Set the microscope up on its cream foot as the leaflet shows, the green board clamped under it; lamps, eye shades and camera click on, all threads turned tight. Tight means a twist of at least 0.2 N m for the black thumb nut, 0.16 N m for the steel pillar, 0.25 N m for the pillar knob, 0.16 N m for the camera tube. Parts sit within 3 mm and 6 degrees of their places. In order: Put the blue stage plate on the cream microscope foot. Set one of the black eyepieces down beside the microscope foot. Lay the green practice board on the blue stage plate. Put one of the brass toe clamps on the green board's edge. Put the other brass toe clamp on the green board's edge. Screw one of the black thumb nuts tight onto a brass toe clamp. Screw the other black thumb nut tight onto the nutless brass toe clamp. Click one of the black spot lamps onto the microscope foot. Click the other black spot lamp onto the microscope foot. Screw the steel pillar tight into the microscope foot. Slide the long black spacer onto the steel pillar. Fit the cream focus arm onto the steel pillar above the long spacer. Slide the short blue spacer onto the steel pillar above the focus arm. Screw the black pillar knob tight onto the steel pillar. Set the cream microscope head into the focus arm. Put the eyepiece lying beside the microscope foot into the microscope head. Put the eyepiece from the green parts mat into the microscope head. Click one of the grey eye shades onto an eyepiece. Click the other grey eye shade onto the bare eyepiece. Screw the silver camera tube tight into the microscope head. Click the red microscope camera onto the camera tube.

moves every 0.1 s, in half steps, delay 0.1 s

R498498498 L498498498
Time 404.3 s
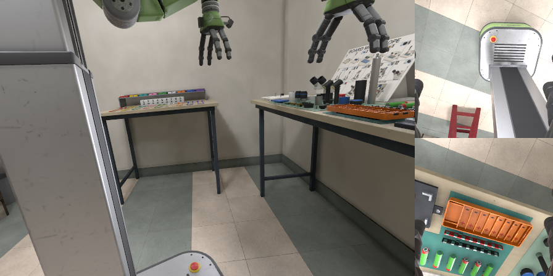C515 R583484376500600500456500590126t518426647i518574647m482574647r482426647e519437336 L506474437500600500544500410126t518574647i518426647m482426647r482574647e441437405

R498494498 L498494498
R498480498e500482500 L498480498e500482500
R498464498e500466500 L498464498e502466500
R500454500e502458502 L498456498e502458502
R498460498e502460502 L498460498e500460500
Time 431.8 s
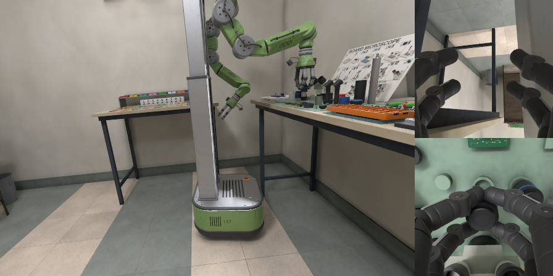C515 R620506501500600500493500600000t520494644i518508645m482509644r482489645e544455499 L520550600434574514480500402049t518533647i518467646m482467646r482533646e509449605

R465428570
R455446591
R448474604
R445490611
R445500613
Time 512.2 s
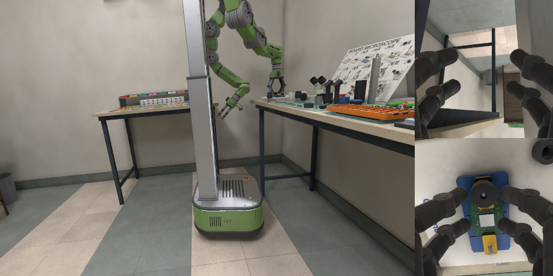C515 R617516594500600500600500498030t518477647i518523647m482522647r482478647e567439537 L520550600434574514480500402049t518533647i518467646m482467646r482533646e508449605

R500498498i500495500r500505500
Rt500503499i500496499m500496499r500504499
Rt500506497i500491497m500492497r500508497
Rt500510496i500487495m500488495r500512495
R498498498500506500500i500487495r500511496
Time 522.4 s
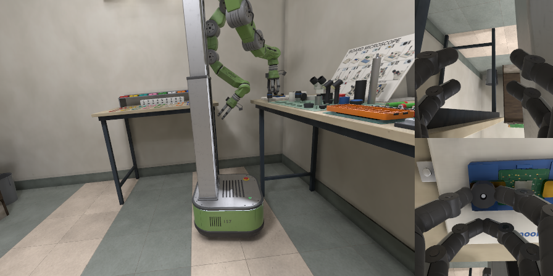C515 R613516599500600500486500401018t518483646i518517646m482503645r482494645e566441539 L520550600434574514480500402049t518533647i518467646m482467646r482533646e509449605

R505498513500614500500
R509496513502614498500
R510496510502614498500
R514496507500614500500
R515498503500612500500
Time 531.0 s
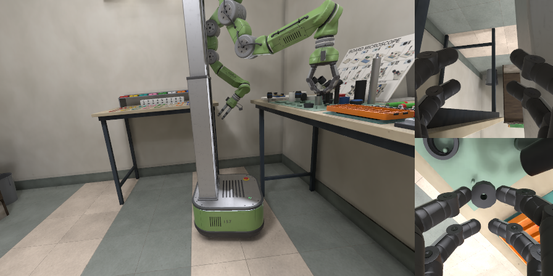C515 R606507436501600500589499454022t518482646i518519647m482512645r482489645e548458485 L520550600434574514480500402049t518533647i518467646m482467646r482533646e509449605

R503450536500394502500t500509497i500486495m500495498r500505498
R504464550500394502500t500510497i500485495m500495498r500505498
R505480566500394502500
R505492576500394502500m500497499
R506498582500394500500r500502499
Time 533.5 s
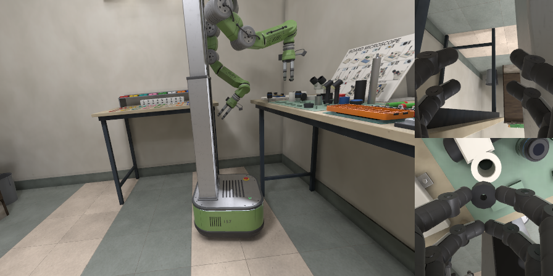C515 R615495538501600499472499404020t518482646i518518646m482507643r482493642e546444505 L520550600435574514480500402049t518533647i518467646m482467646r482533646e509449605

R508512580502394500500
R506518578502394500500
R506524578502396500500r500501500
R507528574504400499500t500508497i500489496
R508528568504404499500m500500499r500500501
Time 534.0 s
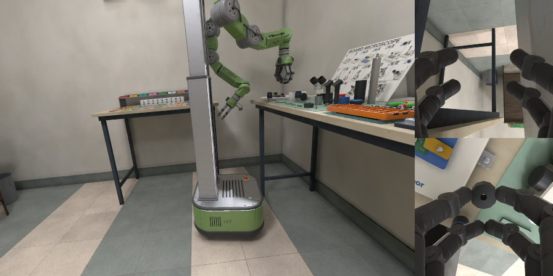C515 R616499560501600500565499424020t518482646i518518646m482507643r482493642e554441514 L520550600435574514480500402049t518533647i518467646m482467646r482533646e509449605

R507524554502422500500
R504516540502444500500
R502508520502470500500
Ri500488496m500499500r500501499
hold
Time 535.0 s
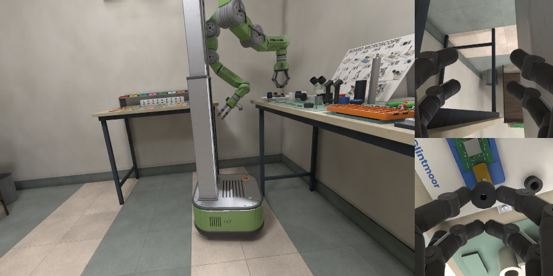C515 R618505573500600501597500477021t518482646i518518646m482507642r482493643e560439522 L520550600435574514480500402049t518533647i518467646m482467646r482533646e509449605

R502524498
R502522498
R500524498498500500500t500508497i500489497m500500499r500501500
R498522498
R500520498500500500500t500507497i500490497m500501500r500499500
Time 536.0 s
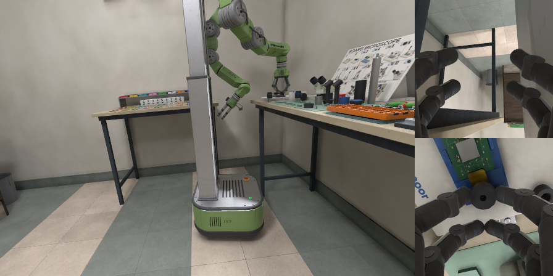C515 R618515573500600501597500477020t518482646i518518646m482507643r482493643e561442523 L520550600435574514480500402049t518533647i518467646m482467646r482533646e509449605

R498500498500508500500m500497499
R494500501500550500500
R489500504502594500500
R487500507502614500500
R488500511500618502500
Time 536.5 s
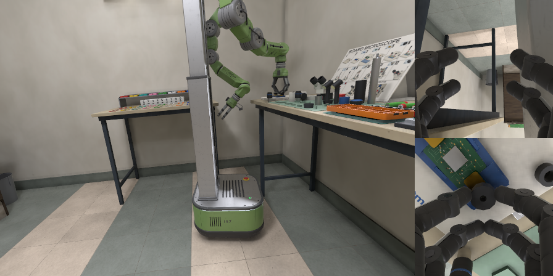C515 R616515574500600501569501428020t518482646i518518646m482507643r482493643e559444522 L520550600435574514480500402049t518533647i518467646m482467646r482533646e509449605

R493500514500620502500
R495500513500618500500
R499500515500620500500
R503500514502620500500
R505500513502618500500
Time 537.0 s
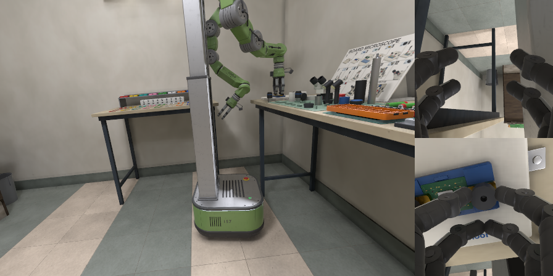C515 R615515578501600501477501403020t518482646i518518646m482507643r482493643e560445524 L520550600435574514480500402049t518533647i518467646m482467646r482533646e509449605

R509500513502620500500
R512500510500620502500
R514500507500618502500
R515500503502618500500
R515498501502618500500
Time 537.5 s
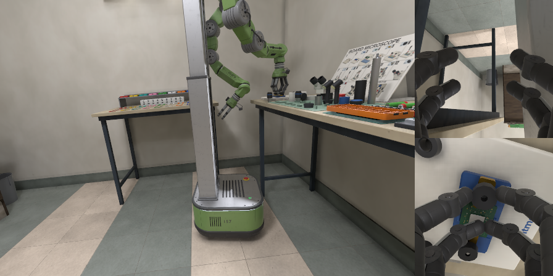C515 R618515581501600500403501476020t518483646i518519646m482507643r482493643e562445527 L520550600435574514480500402049t518533647i518467646m482467646r482533646e509449605

R516498497500618500500
R515500493500620500500
R512500489502620500500
R512500487502618500500
R509500486500618500500
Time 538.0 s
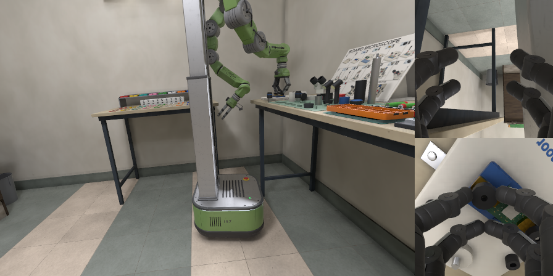C515 R622515579501600500435501576020t518483646i518519646m482507643r482493643e565446528 L520550600435574514480500402049t518533647i518467646m482467646r482533646e509449605

R505500485500618500500
R501500484500618500500
R498500482500620500500
R494500483502620500500
R493500485502618500500
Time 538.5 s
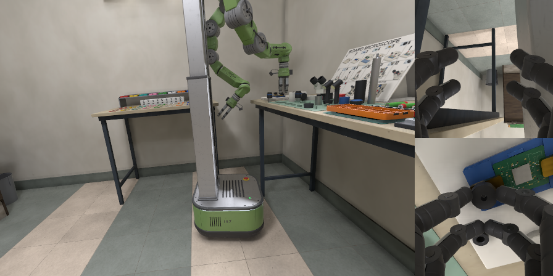C515 R623515575500600500539500592020t518482646i518518646m482507643r482493643e565448526 L520550600435574514480500402049t518533647i518467646m482467646r482533646e509449605

R489500488500620500500
R488500490500612502500
R493500493500570500500
R497500496500526500500
hold
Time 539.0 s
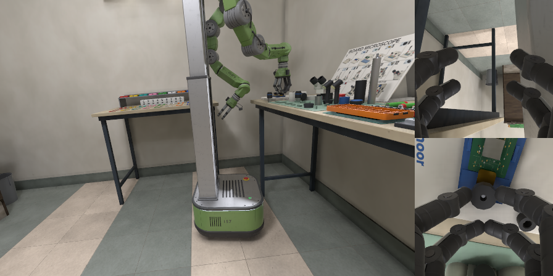C515 R620515573500600500595500531020t518482646i518518646m482507643r482493643e562450523 L520550600435574514480500402049t518533647i518467646m482467646r482533646e509449605

hold
Rt500508497i500490497m500498499
Rt500503499i500496499m500499500r500501500
Rt500499500i500501500m500501500r500499500
Rt500499500r500498500
Rt500499500i500502500m500502500r500498500
Rt500498500i500503500m500503500r500497500
Rt500498500i500503500m500503500r500497500
Rt500498499i500501500
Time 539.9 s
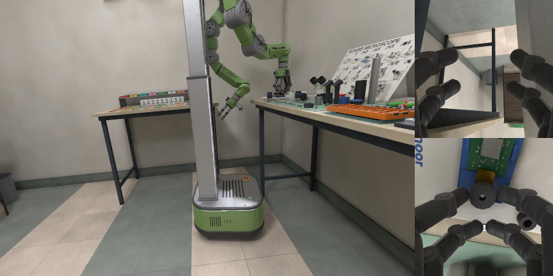C515 R621515573499600500595500530026t518479647i518521646m482509643r482491643e562450523 L520550600434574514480500402049t518533647i518467646m482467646r482533646e509449605

Rt500499500m500506501r500495501
Rt500501500m500508502r500492502
R498498498500498500500t500500501i500501500m500509503r500491503
R500498498500488500500m500507503r500492503
R502500500500472500500m500505502
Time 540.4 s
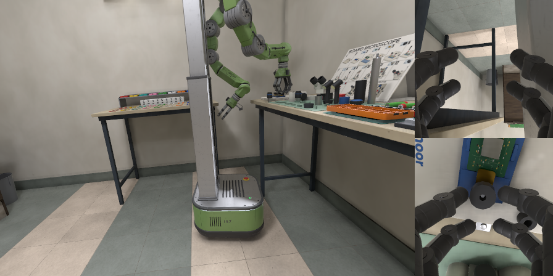C515 R621515573499600500595500532028t518478647i518522646m482518645r482482645e562450523 L520550600434574514480500402049t518533647i518467646m482467646r482533646e509449605

R507500503500436500500r500497501
R509498506500402500500
R510498510500388498500
R509498513500384498500m500501500
R505498515500384500500
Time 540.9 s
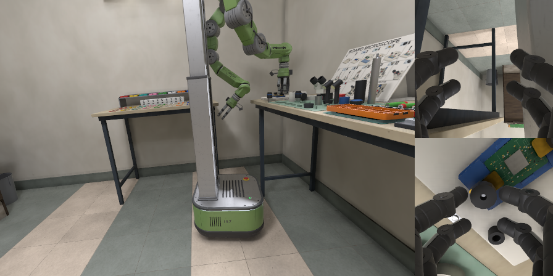C515 R623516575500600500547500588029t518477647i518522646m482522646r482478646e564449525 L520550600434574514480500402049t518533647i518467646m482467646r482533646e509449605

R501498514500384500500
R497498515502382500500
R493498516502382500500
R490498512500384500500e499488506
R488498511500384498500e497490505 Le496504501
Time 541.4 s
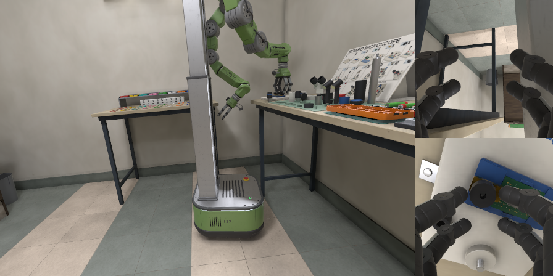C515 R623515580500600500444500583029t518477647i518523646m482523646r482478646e566446528 L520550600434574514480500402049t518533647i518467646m482467646r482533646e509449605

R486498509500382500500e494494501
R480500504500382500500e492498500 Le496506501
R482496502500384500500
R481500498500384500500
R482498493500382500500
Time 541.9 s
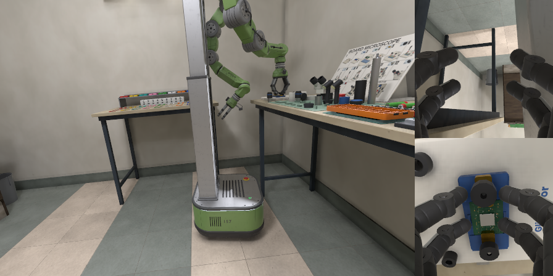C515 R619515582500600500401500489029t518477647i518523646m482523646r482478646e564444528 L520550600434574514480500402049t518533647i518467646m482467646r482533646e508450605

R484498489500382500500
R485498487500384500500
R489500484500384500500
R493500483500382500500
R494500481500382500500
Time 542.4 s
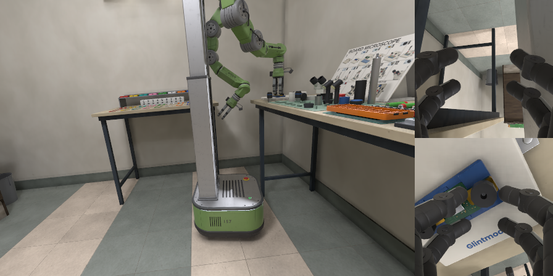C515 R615515579500600500464500407029t518477647i518523646m482523646r482478646e560445525 L520550600434574514480500402049t518533647i518467646m482467646r482533646e508450605

R498500480500382498500
R504500481500384498500
R509498482500384500500
R509498484500382500500
R512500487500382500500
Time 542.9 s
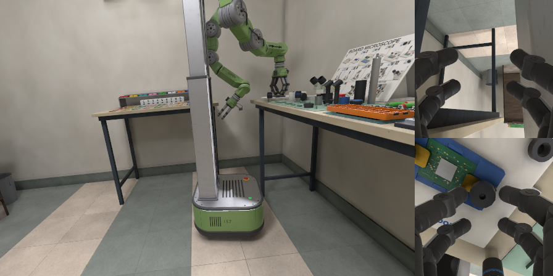C515 R616515574500600501566500425029t518477647i518523646m482523646r482478646e559444522 L520550600434574514480500402049t518533647i518467646m482467646r482533646e508450605

R514500491500392500500
R509500494500432500500
hold
R500498498500496500500
hold
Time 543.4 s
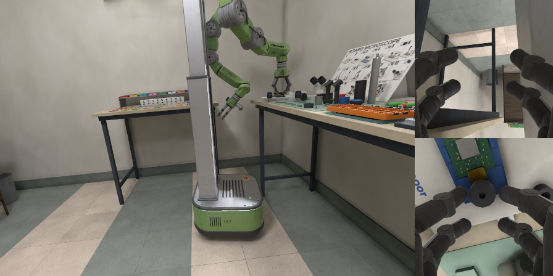C515 R618515573500600501598500479029t518477647i518523646m482523646r482478646e561442522 L520550600434574514480500402049t518533647i518467646m482467646r482533646e508450605

hold
Rt500504499i500498500m500497500r500503500
Rt500506499i500496500m500495500r500505500
Rt500505500
Rt500499500i500496500
Rt500503499i500497499m500497499r500503499
Rt500507497i500492497m500492497r500508497
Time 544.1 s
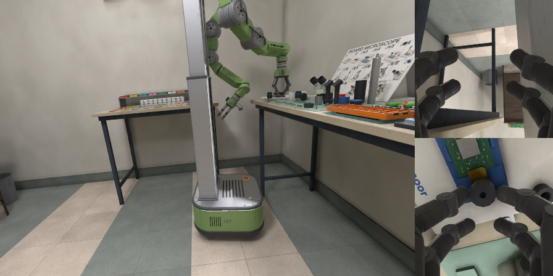C515 R618515573500600501598500479024t518479647i518519646m482518646r482483646e561442522 L520550600435574514480500402049t518533647i518467646m482467646r482533646e508450605

Rt500512496i500487495m500487495r500513495
hold
R498498500500508498500t500512496i500487496m500492497r500508497
R492498502500550498500
R487498505500594500500m500497499
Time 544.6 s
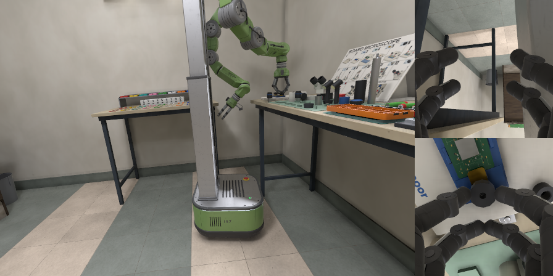C515 R618515573501600500596499472021t518481646i518518646m482507642r482494642e560442522 L520550600435574514480500402049t518533647i518467646m482467646r482533646e508450605

R485500507500614500500t500510497i500488496m500499500r500502500
R488500511502618500500i500486495m500497499r500503499
R491498514502620500500i500487495m500498499r500502499
R493500516500620500500t500509497i500489496m500499500r500501500
R497500515500620500500t500508497i500491497m500501500r500499500
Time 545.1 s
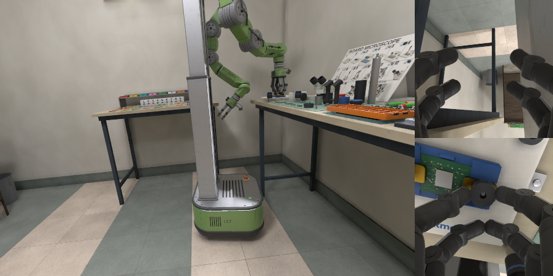C515 R615515576501600500523500403021t518481647i518518646m482507643r482494643e559444523 L520550600435574514480500402049t518533647i518467646m482467646r482533646e508450605

R501500516500620500500t500507498i500492498m500502501r500498501
R505500515500620500500t501506498i500493498m500503501r500497501
R509498513500618500500
R510500510502618500500
R514500507502620498500
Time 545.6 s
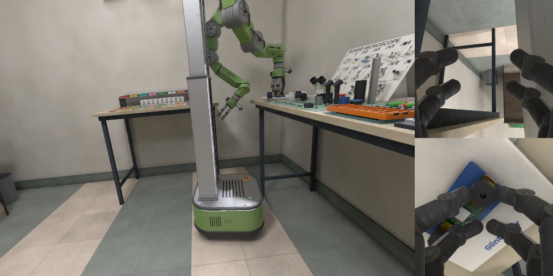C515 R617515581500600500417500445021t519481647i518519646m482510644r482491644e562445527 L520550600435574514480500402049t518533647i518467646m482467646r482533646e508450605

R515498503500620500500t500507498i500491497m500499500r500501500
R516500499500620500500m500498499r500502499
R516500497500620500500t500508497
R515500493502620500500m500499500r500501500
R514498489502620500500
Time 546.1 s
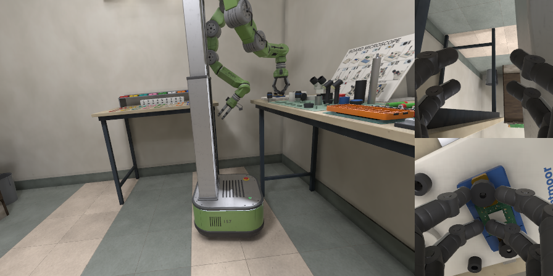C515 R621515581500600499409500541021t518481647i518518646m482509643r482492643e565445529 L520550600434574514480500402049t518533647i518467646m482467646r482533646e508450605

R511498485500620500500
R507500484500618500500
R505500483500618500500t500506498i500492497m500501500r500499500
R500498482500620500500r500498500
R496498480500620498500t500506498i500493498m500502500
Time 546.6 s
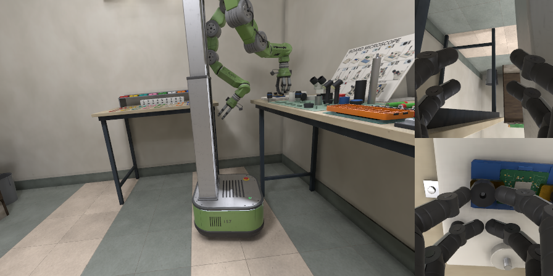C515 R624515577499600500495500600021t518481647i518518646m482509644r482492644e566446527 L520550600434574514480500402049t518533647i518467646m482467646r482533646e508450605

R492500481500620498500t500507498i500492498m500501500r500499500
R491500484500618500500t500509497i500489496m500497499r500503499
R487500486502620500500t500510496i500487495m500495498r500505498
R485500489502612500500m500495498r500505498
R491498494500570500500i499488496r500503499
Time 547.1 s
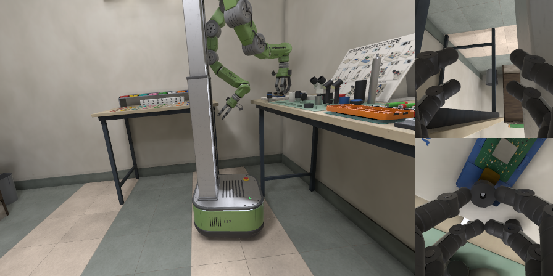C515 R621515573500600501587500549021t518481646i518518646m482507643r482493643e563449524 L520550600434574514480500402049t518533647i518467646m482467646r482533646e508450605

R495498497500526500500t501509497m500499499r500501499
hold
hold
hold
Rt500510496i499487495m500497499r500503499
R500500500500494500500t500505499i500493498m500499500r500501500
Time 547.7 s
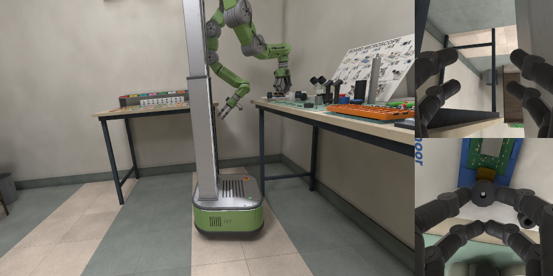C515 R620515573500600501596500530021t519481646i518518646m482507642r482493642e562450522 L520550600434574514480500402049t518533647i518467646m482467646r482533646e508450605

R502500502500482500500t499500500i500499500m500501500r500499500
R505498503500454500500t500499500i500501500
R509500506500418500500t500499500i500502500m500502500r500498500
R512500510500392500500t500498499i500502499m500503500r500497500
R509498513500384500500t500497499i500503499m500503500r500497500
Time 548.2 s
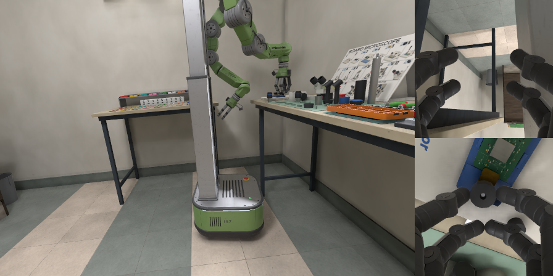C515 R622516574500600500573500568025t518479647i518520646m482509642r482492642e564448524 L520550600435574514480500402049t518533647i518467646m482467646r482533646e508450605

R505498515500382500500i500502500
R501500514500382498500t500499500i500500501m500504501r500496501
R499498515500384498500t500501501i500500501m500507503r500492503
R493498516500384500500m500509503r500491503
R491498514500382500500i500501500m500508503r500492503
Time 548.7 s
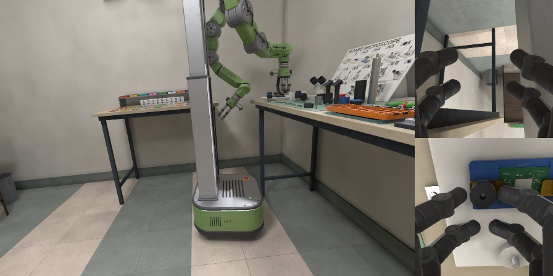C515 R623516578500600500484500599029t518477646i518522646m482514643r482487643e566446527 L520550600434574514480500402049t518533647i518467646m482467646r482533646e508450605

R488500511500382500500r500495502
R486500509500384500500m500503501r500497501
R483498507500384500500r500498500
R482498504500384500500
R481500498500384500500r500499500
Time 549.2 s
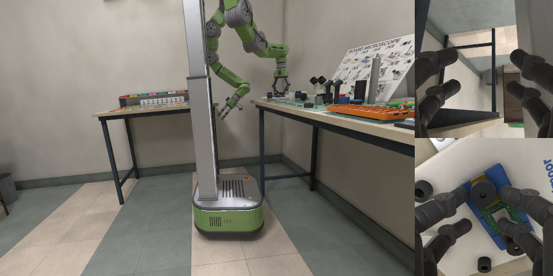C515 R620515582500600500402500521029t518478647i518522646m482522646r482478646e564445528 L520550600434574514480500402049t518533647i518467646m482467646r482533646e508450605

R480498494500384500500m500501500
R482500491500384500500
R484500489500382500500
R487500484500382500500
R490498482500384500500
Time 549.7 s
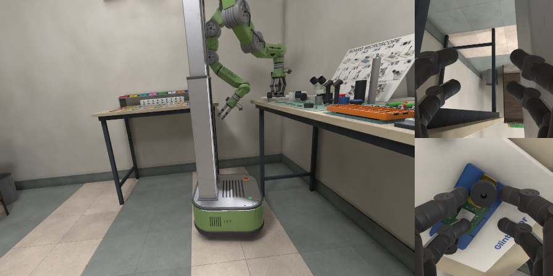C515 R616515580501600500436500423029t518478647i518522646m482522646r482478646e560446525 L520550600434574514480500402049t518533647i518467646m482467646r482533646e508450605

R494498481500384500500
R496500482498384500500
R500500482498382500500
R507498482500382500500
R509500482500382500500
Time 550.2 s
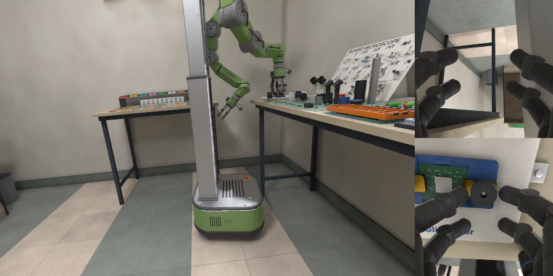C515 R615515576501600500528500404029t518478647i518522646m482522646r482478646e559445523 L520550600434574514480500402049t518533647i518467646m482467646r482533646e508450605

R511500485500384500500
R514498489500384500500
R511498492500408500500
R505500495500454500500
hold
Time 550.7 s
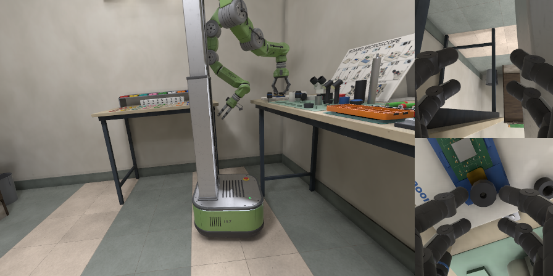C515 R618515573500600500596500474029t518478647i518522646m482522646r482478646e560443522 L520550600434574514480500402049t518533647i518467646m482467646r482533646e508450605

hold
hold
Rt500505499i500496500m500496500r500504500
hold
Rt500504500i500496500m500496500r500504500
Rt500502499i500498499r500502499
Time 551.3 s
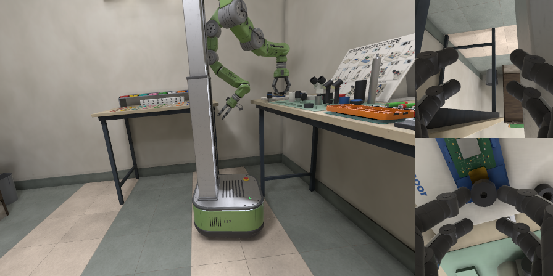C515 R618515573500600500598500479023t518481646i518520647m482519646r482481646e560443522 L520550600434574514480500402049t518533647i518467646m482467646r482533646e508450605

Rt500505498i500492497m500494498r500507498
Rt500509496i500487495m500489495r500512495
R496498501500526500500t500510496i500486495m500488495r500511496e500486502 Le500502500
R489498504500574500500t500511497i500485495m500491497r500508497
R485498507500606500500
R486498511500618500500m500498500
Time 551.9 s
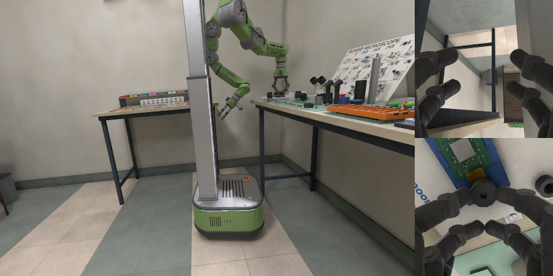C515 R617516573500600500584500446020t518482646i518519646m482507642r482493642e560442522 L520550600434574514480500402049t518533647i518467646m482467646r482533646e508450605

R489498515500620498500
R493498516500620498500t500509496i500487496m500500501r500501500
R497498515502620500500t501508497i500489497m500501501r500499501
R501500516502620500500t501507497i500490497m500503501r500498501
R503500516500620500500t501506498i500491497r500497501
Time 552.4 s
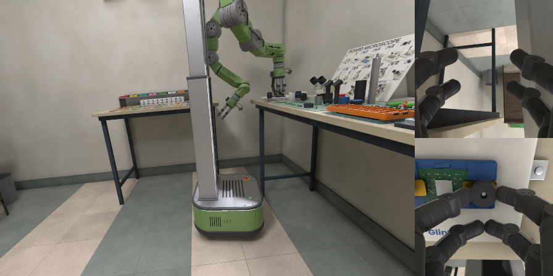C515 R615515577500600500501500400021t518482646i518519646m482508643r482493643e559444524 L520550600435574514480500402049t518533647i518467646m482467646r482533646e508450605

R507498513500620500500i500492498m500503501r500497501
R513500512500620500500
R514500509500618498500t500508497i500491497m500500499r500501500
R515498505500620498500i500490496m500499499
R516498501502620500500r500501500
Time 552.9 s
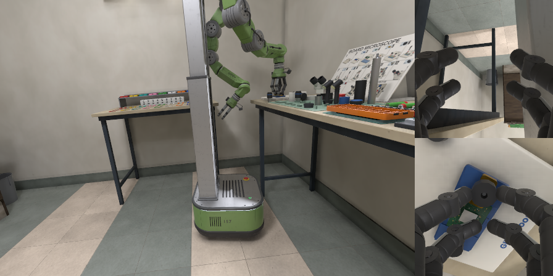C515 R618516581500600499406500465021t518482646i518519647m482510643r482490644e563444528 L520550600435574514480500402049t518533647i518467646m482467646r482533646e508450605

R516500497502620500500i500489496m500499500
R515498493500620500500t500508497i500488496m500498500r500502499
R514498489500618500500t500509497
R511500485500618500500m500498499
R509498484500620498500
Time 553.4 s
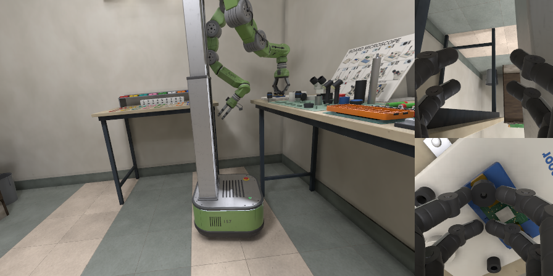C515 R622516581500600500420500560021t518482646i518519646m482508643r482492643e566444529 L520550600434574514480500402049t518533647i518467646m482467646r482533646e508450605

R507498482500620498500t500508497i500489497m500501500r500499500
R502500481500620500500
R498498480502620500500i500490497
R494498481500620500500
R491500484500618500500
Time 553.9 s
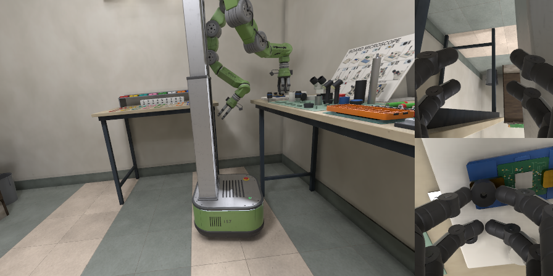C515 R624516576500600500518500598021t518482646i518519646m482509643r482492643e565447526 L520550600434574514480500402049t518533647i518467646m482467646r482533646e508450605

R487500484500618500500i500489496
R483500487500620500500
R486500493500594500500m500499500r500501500
R493500495500546500500
R498498498
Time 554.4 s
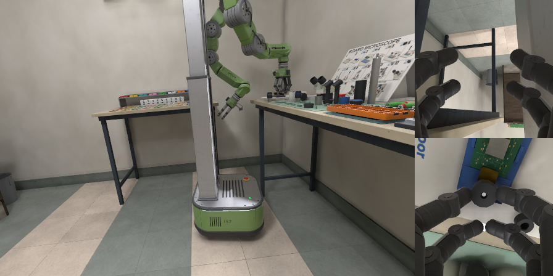C515 R621516573500600500594500534021t518482646i518519646m482509643r482492643e562450523 L520550600434574514480500402049t518533647i518467646m482467646r482533646e508450605

hold
hold
R500498500500488498500t500504498i500494498
R502498502500472498500t500501500i500500501
R507500505500436500500t500499500i500501500m500501500r500499500
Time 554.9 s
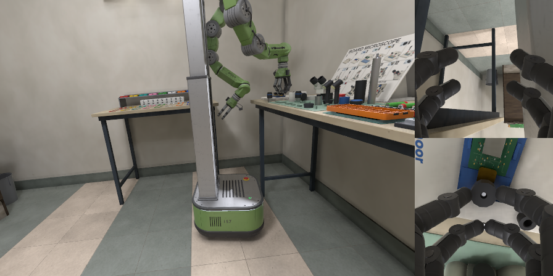C515 R621516573501600500592500539022t518482646i518519647m482508643r482492643e562450523 L520550600434574514480500402049t518533647i518467646m482467646r482533646e508450605

R512500508500402502500t500498500i500501500m500502500r500498500
R512500510500386500500i500502499m500503500r500497500
R509498513500382500500t500498499i500503499m500504500r500496500
R503498516500382500500t500498500i500503500
R501498516500384500500i500501500m500505501r500495501
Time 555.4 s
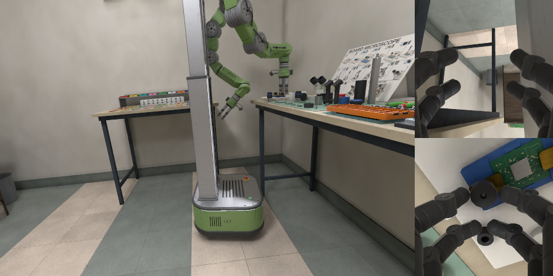C515 R623516576500600500517500599028t518479646i518523646m482512643r482489643e565447526 L520550600434574514480500402049t518533647i518467646m482467646r482533646e508450605

R497498515500382500500m500507502r500493502
R493498516500382500500m500508503r500492503
R489500515500384500500m500507502r500493502
R486500511500382500500m500505502r500495502
R483500507500382500500
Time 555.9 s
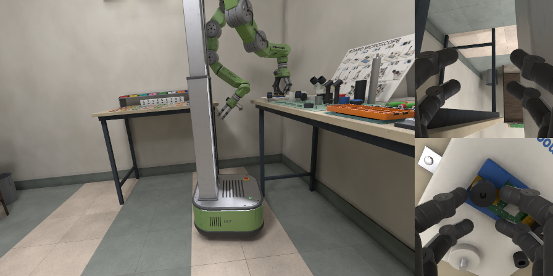C515 R622516581500600500420500560029t518478646i518523646m482521646r482479646e565445528 L520550600434574514480500402049t518533647i518467646m482467646r482533646e508450605

R483498506500384500500
R482498500500384500500
R481498496500384500500
R480500494500382500500
R484500491500382500500
